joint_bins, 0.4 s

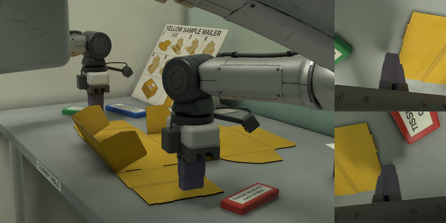R joints 61 37 -95 124 58 -85 114, 343 -111 41, 0 0 -100, -40 -92 0, 0. L joints 47 45 -47 68 60 -88 -11, 584 434 41, 0 0 -100, -41 -91 0, 0. Torso joints 358. Base. Camera -244 -599 336, 72 66 -23, 68 -73 0

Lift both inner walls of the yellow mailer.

128 129 128 128 128 128 127 0 129 127 128 126 128 128 127 0 128 128 128 128
